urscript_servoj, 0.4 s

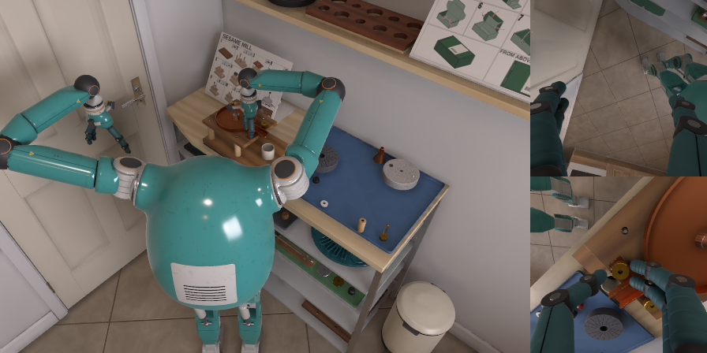R joints 111 54 -87 104 -72 81 -122, 431 -97 159, 0 0 -100, 98 22 1, 29, tips 0 -24 146, 12 23 147, -12 22 146. L joints 80 121 -50 131 -57 94 -74, 251 378 239, 0 -1 -100, -35 -94 1, 126, tips 0 75 145, 12 -74 147, -12 -74 147. Torso joints 481. Base. Camera -797 -186 1198, 69 2 -73, 2 -100 0
servoj([1.9434, 0.9440, -1.5257, 1.8129, -1.2509, 1.4179, -2.1285]) # right
rq_move(197) # right
set_thumb([0.000, -0.024, 0.146]) # right
set_index([0.012, 0.023, 0.147]) # right
set_middle([-0.012, 0.022, 0.146]) # right
servoj([1.4004, 2.1092, -0.8704, 2.2935, -0.9969, 1.6370, -1.2945]) # left
rq_move(0) # left
set_thumb([0.000, 0.075, 0.145]) # left
set_index([0.012, -0.074, 0.147]) # left
set_middle([-0.012, -0.074, 0.147]) # left
set_torso([0.481])
set_base([0.000, 0.000, 0.0000])

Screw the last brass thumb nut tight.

servoj([1.9007, 0.9477, -1.4794, 1.8207, -1.2837, 1.4417, -2.7301]) # right
rq_move(198) # right
set_thumb([0.000, -0.023, 0.146]) # right
set_index([0.012, 0.022, 0.147]) # right
servoj([1.4059, 2.1168, -0.8661, 2.2949, -0.9915, 1.6385, -1.2966]) # left
set_torso([0.480])
set_base([0.000, 0.000, 0.0001])
